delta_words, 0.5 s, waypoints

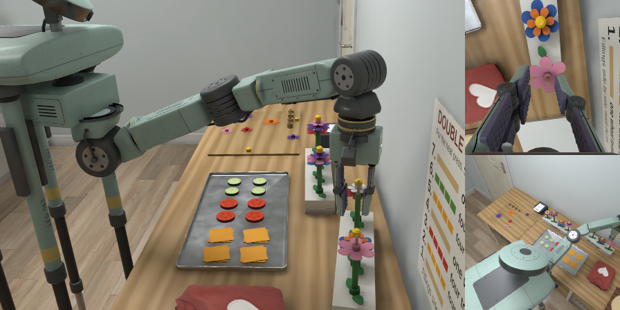R 195 446 763, 0 100 0, 92 -1 -38, 30. Base. Camera 1479, -3 40 92, 100 7 0

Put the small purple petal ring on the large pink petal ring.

R left 1 up 7 away 10 cw 3 close 1 B500500500
